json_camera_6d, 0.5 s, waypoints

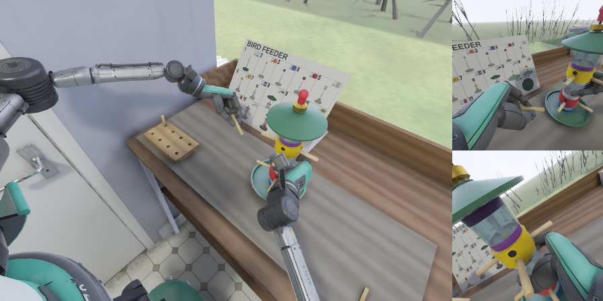R 161 17 602, -20 -39 90, 97 -17 15, 44, tips 15 18 124, 24 74 125, 5 79 125, -10 42 59, -21 40 54. L 22 -89 662, 37 89 28, -86 44 -26, 0, tips 20 -43 123, 16 -64 126, 6 -44 75, -10 -40 66, -21 -39 60. Base. Camera 1538, -1 -67 -74
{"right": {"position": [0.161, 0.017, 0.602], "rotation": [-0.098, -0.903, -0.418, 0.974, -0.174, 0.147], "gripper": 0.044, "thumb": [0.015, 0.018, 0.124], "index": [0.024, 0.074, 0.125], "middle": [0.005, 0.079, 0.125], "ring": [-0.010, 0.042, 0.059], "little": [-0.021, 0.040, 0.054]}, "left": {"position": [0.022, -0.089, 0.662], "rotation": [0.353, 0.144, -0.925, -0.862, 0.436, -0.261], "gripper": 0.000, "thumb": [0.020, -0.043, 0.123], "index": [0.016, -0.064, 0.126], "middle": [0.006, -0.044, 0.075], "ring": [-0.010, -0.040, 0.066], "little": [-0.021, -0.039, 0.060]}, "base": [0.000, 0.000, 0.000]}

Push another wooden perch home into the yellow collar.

{"right": {"position": [0.156, 0.015, 0.598], "rotation": [-0.249, -0.848, -0.468, 0.791, -0.457, 0.406], "gripper": 0.029, "thumb": [0.020, 0.064, 0.105], "index": [0.022, 0.050, 0.119], "middle": [0.005, 0.055, 0.117], "ring": [-0.010, 0.042, 0.057], "little": [-0.021, 0.040, 0.052]}, "left": {"position": [0.073, -0.089, 0.643], "rotation": [0.306, -0.191, -0.933, -0.829, 0.428, -0.360], "gripper": 0.000, "thumb": [0.020, -0.047, 0.122], "index": [0.017, -0.059, 0.125], "middle": [0.006, -0.044, 0.075], "ring": [-0.010, -0.040, 0.066], "little": [-0.021, -0.039, 0.060]}, "base": [0.000, 0.000, 0.000]}
